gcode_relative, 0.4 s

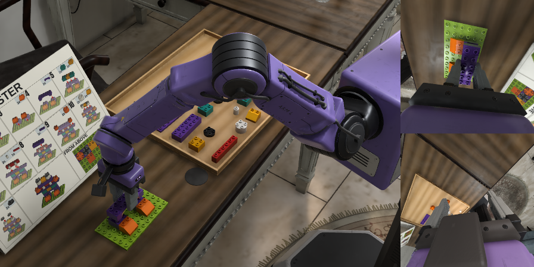R 594 -303 301, 0 0 -100, -52 -85 0, 94. L 380 558 57, 0 1 -100, 98 22 0, 30. Camera -311 977 1069, 51 -49 -71, -69 -73 0

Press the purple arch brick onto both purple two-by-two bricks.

T2 G91 G1 X0.8 Y0.8 Z-8.2 A0.0 B0.0 C0.5 S1.4
